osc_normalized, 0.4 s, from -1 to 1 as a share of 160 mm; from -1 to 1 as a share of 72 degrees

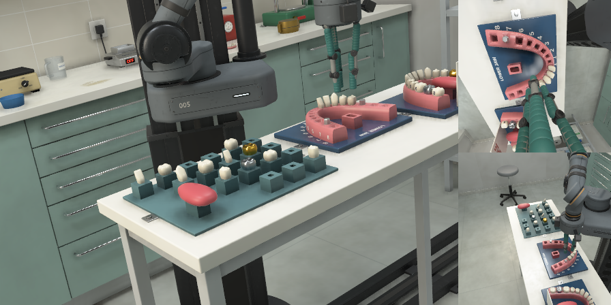R 186 336 66, 0 -1 -100, -44 -90 0, 27. Base. Camera 1458 -62 390, -94 9 -32, 14 98 -14

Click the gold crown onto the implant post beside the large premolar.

[0.280, -0.424, 0.009, -0.002, 0.008, 0.218, 0.57, 0.000, 0.000, 0.000]
